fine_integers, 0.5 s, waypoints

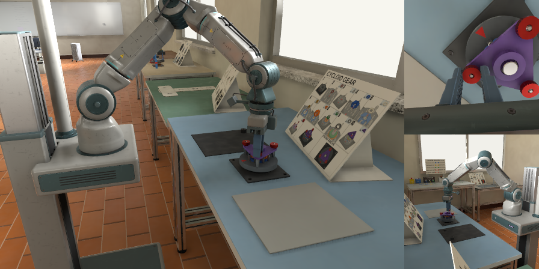R 516 -241 84, 0 0 -100, 62 78 0, 24. Base. Camera 150 -957 441, 24 90 -36, 96 -26 -1
51572,-24086,8431,10331,29643,-32,2377,0,0,0

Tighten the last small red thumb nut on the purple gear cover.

51521,-24149,8619,10237,29677,-27,3877,0,-5,-1
